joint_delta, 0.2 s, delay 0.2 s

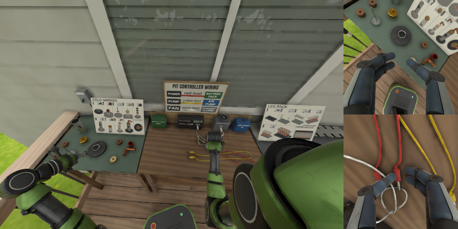R joints 26 -5 111 -13 -68 -161, 442 -426 21, 1 -1 -100, -71 71 -1, 19, tips 0 -18 145, 12 18 147, -12 18 146. L joints 36 4 131 58 -105 92, 497 370 231, 57 8 -82, 30 -95 12, 23, tips 0 20 145, 12 -20 147, -12 -20 147. Torso joints 677. Base. Head -17 46. Camera 109 -23 825, 66 -21 -72, -30 -95 0

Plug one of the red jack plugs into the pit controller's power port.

R500499491501504502504t500497501i500501500m500501500 L499501500500500501501t500500500i500500500m500500500 B500500500
